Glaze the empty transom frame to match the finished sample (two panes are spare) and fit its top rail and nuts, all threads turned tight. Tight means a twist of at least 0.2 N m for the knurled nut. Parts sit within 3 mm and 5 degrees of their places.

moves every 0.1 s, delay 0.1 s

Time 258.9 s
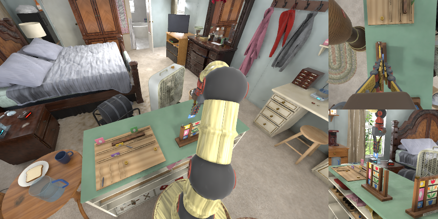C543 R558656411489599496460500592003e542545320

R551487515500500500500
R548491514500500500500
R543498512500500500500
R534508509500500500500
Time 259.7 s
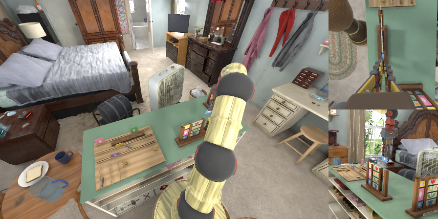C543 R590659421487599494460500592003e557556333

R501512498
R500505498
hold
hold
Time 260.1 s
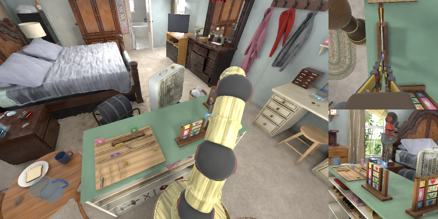C543 R591665421488599495460500592003e559558335

hold
hold
R499498498
R498498497
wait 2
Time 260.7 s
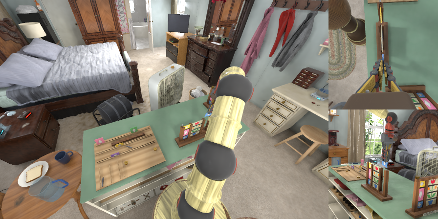C543 R590665421488599495460500592003e558558335

hold
hold
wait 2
R501502497499501501500
R503505497
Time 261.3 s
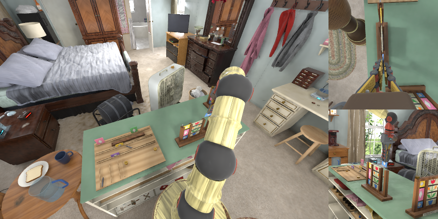C543 R590665421488599495460500592003e558558335

R503507498
R501505498
R499505498
R499504498
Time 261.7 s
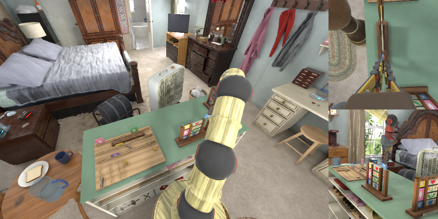C543 R591669421487599494461501592003e559559336

R500503498
R501500499500500499500
R500500498502500495500
R497501497504500492500
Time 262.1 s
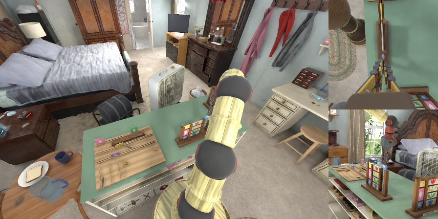C543 R591670421488599494461501592003e560560337

R496502496504500490500
R497504497503500492500
R498512498502500495500
R499522498
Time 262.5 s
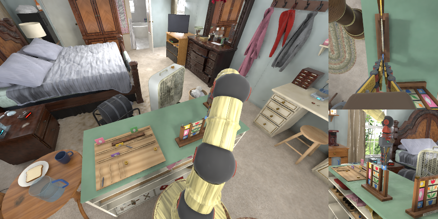C543 R590673421500600499461501592003e555556333

R500534498
R500545498
R501553499
R501553499
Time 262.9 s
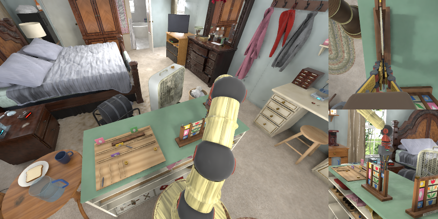C543 R590689420501600499461501592003e556562338

R501548499
R501540498
R501529498
R501518499
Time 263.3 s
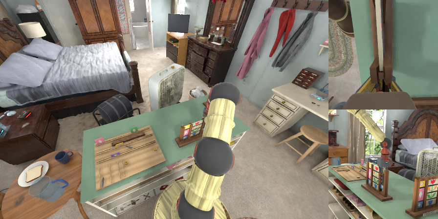C543 R590709420501600499460501592003e559571345

R501509499
hold
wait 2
R500497499500500500518
hold
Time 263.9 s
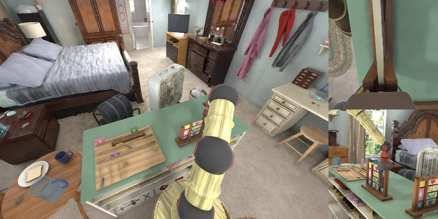C543 R590713420501600499460501592003e560575347

hold
hold
hold
R500498498
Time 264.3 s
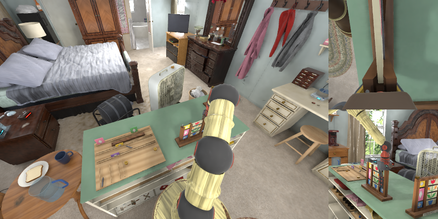C543 R590713420500600499460501592012e560575347

hold
hold
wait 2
R499493499500500500493
R499486499
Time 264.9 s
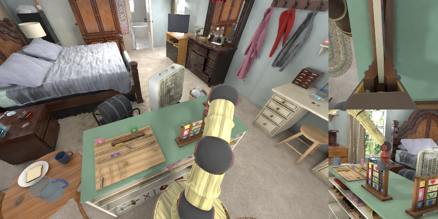C543 R590713420501600499460501592024e560574347

R500476498
R500467498
R500456498
R499448499
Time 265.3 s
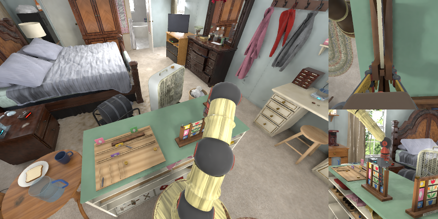C543 R590705420501600499460501592020e558570343

R499443498500500500500
R499442498
R497444498
R493449497499501500500
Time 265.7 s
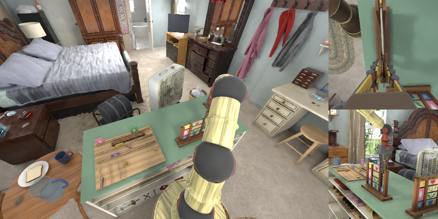C543 R590682420501600500461500592017e555559335

R484457496499502500500
R474467494500503501500
R463480491500505501500
R455490488499506500500
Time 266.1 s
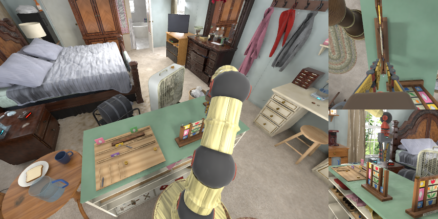C543 R583664419501600500463500593017e550551328

R448496487499506500500
R445499487500507501500
R445501486500507501500
R445501486500507501500
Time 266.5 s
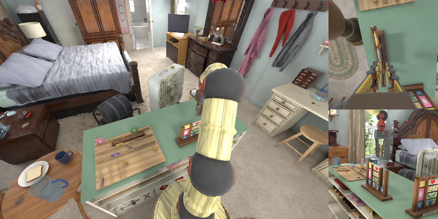C543 R563662415501600500472500596017e541546322

R445501486500507501500
R445502486500507501500
R445506486500507501500
R446509487500507501500
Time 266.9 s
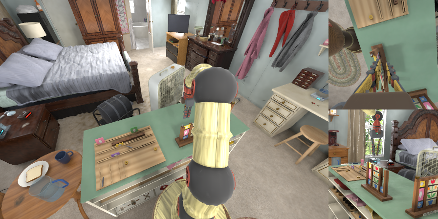C543 R539664410501600500482500598017e533544317

R448514487499507501500
R449517488500507501500
R449522488500507501500
R450523488500506501500
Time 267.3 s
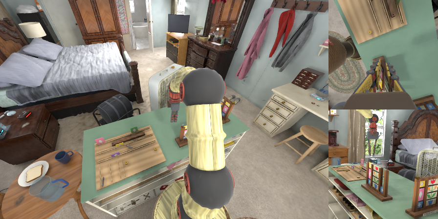C543 R517670405501600500493500600017e525544316

R450524488500506501500
R450524488500506501500
R450525488500507501500
R450524488501507501500
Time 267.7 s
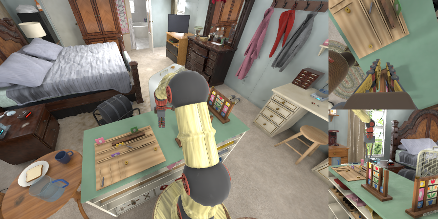C543 R496680401501600500502500600017e517547319

R450524488501506501500
R450524488500506501500
R450525489500506501500
R450525489501506502500
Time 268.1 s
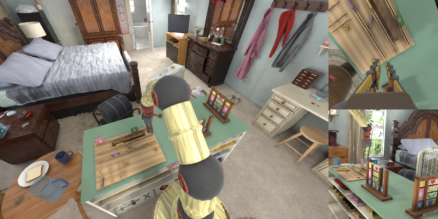C543 R474691396501600500511500599017e506552323

R451524489501507502500
R451524489500507501500
R451524489500506501500
R451525489500506501500
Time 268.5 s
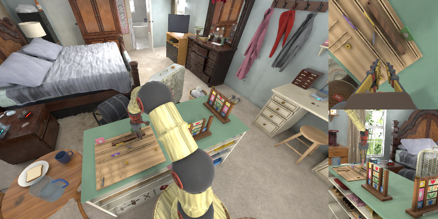C543 R453702391501600501521499598017e494560327

R456527490500506501500
R462528492501505501500
R472526494501503502500
R481522496500502502500
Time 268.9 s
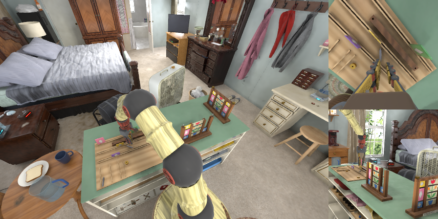C543 R434714387501600501529499596017e482569329

R490517499500502501500
R497511500
R500505500
hold
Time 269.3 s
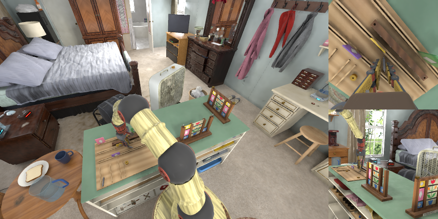C543 R429722386501600501532499595017e477575331

hold
hold
hold
R502499500
R503499501
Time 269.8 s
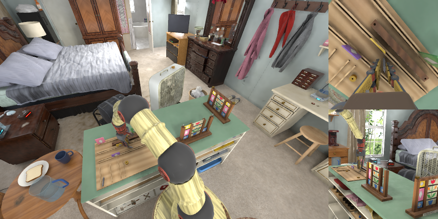C543 R428722386500600501532499595017e476575331

hold
hold
hold
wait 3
R502504501
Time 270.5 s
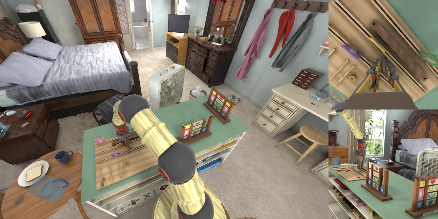C543 R429722386500600501532499595017e477576331

R502509501
R502511501500499501500
R501509501
R502508500
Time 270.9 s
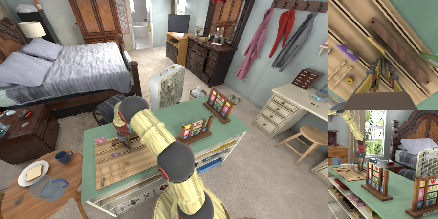C543 R429726387500600501531499595017e476578333

R502507499
hold
R501500500
hold
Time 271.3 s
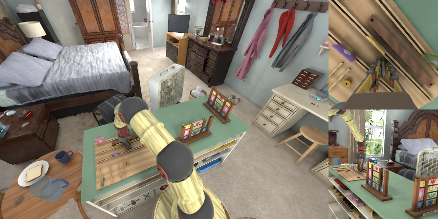C543 R429729387500600501531499595017e475580334

R501498500500500500483
hold
hold
hold
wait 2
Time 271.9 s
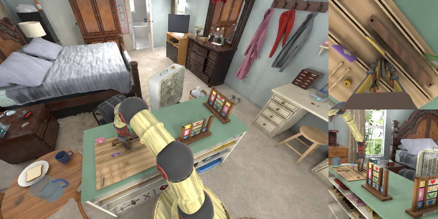C543 R429729387500600501531499595015e475580334

hold
hold
hold
hold
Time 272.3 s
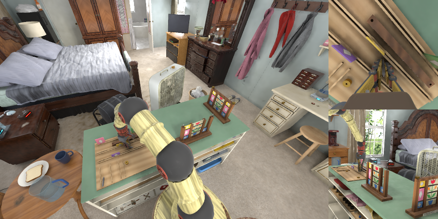C543 R429729387500600501531499595008e475580334

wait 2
R502491499
R502485498
R504486492
R508493486
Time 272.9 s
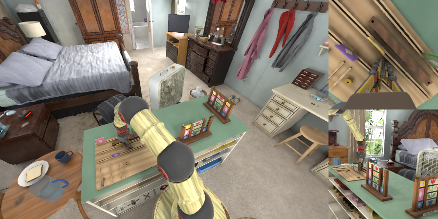C543 R429727386500600501531499595008e476578333

R509497482
R510498481499500500500
R510499481
R509498482
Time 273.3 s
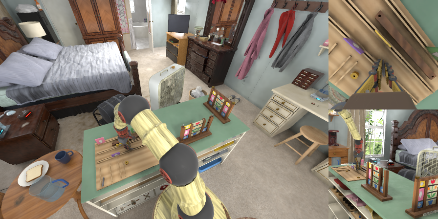C543 R432725380500600501531499595008e478574329

R510498481
R510499482
R508502486
R505505491
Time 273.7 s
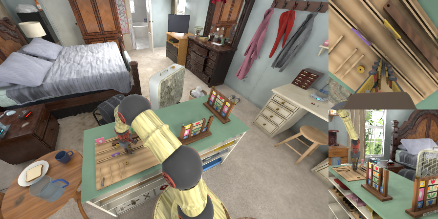C543 R435725372499600501531500595008e479571326

R503508496
R502510499500500500510
R501505500500500500509
hold
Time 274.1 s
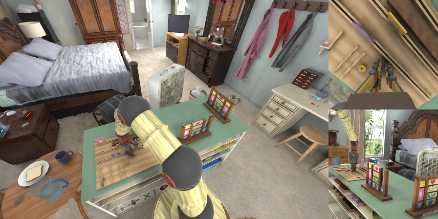C543 R436729370500600500531500595008e478573326

hold
hold
hold
hold
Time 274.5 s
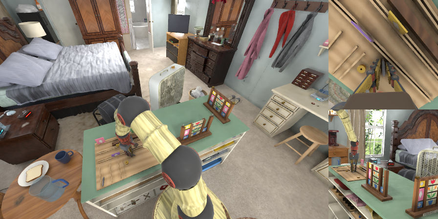C543 R436729370500600500531500595017e478573326

hold
R504491499500500500507
R506484498
R507480497501500500500
R507482496
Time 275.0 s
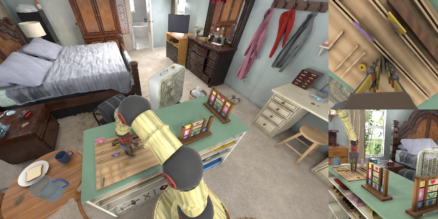C543 R437726369500600501531500595017e480570325

R504488498
hold
hold
hold
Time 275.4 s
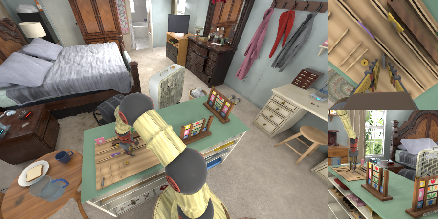C543 R438722369500600501531499595024e481567323

hold
hold
hold
hold
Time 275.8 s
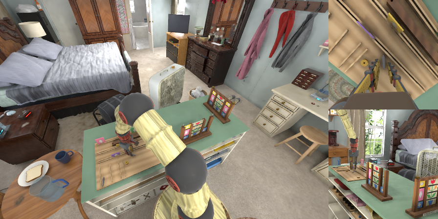C543 R439722369500600501531499595024e482567323

hold
hold
R502506501
R502513501499500500500
R502517501
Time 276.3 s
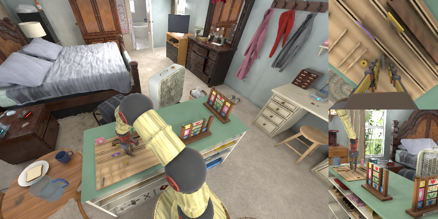C543 R439724369500600501531499595024e481568323

R501515501
R501508500
hold
hold
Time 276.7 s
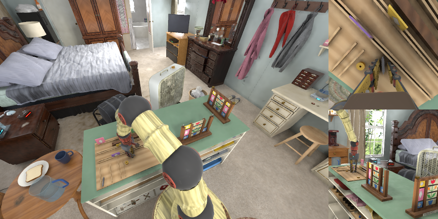C543 R439729369500600500531500595024e479572326

R502498499500500501476
hold
hold
hold
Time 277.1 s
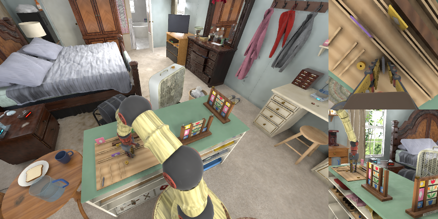C543 R439729369500600500531500595024e479572326

hold
hold
hold
hold
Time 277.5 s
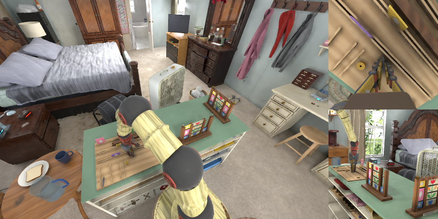C543 R439729369500600500531500595009e479572326

hold
hold
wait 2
R501493500
R501487500
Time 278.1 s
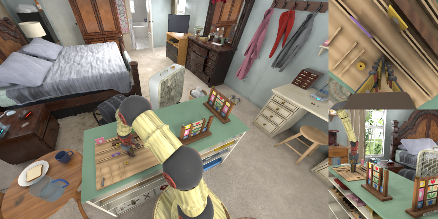C543 R439729369500600500531500595008e479572326

R503478501
R506471501500499500500
R512464503500498500500
R520462506500497500500
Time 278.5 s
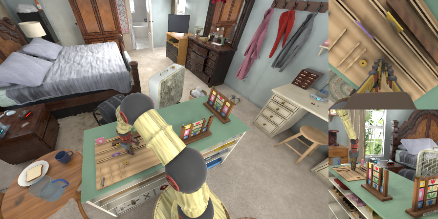C543 R440721369499600500530500595008e483567323

R529463510500496501500
R537466512500496501500
R544470514500495500500
R547472515500494500500
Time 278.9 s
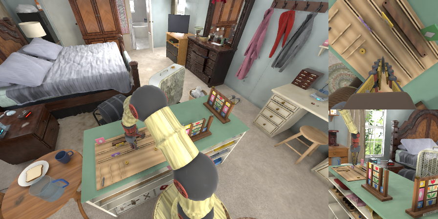C543 R451706373498600501525500597008e494556319

R548473516500494500500
R548473516500494500500
R547473516500493501500
R547474516500493501500
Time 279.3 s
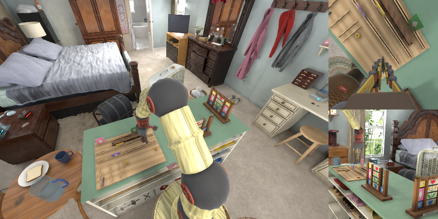C543 R470695380496600501517500599008e507549315

R548473516500494500500
R548473515500494500500
R547473515500494500500
R547473516500493500500
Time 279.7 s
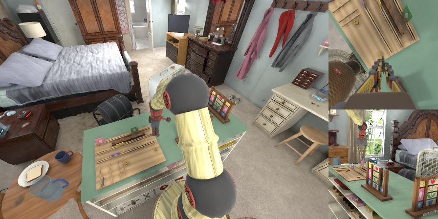C543 R490684387494600500507500600008e517545311

R547473516500493500500
R547473516500494500500
R548474516500494500500
R548475516500493501500
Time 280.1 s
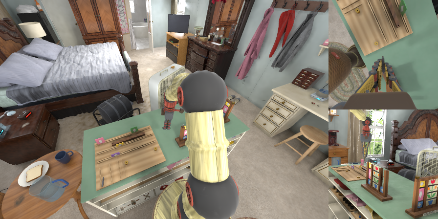C543 R509673393493600500498500600008e525542309

R549477516500493501500
R549480516500494500500
R550484517500494500500
R551488517500493500500
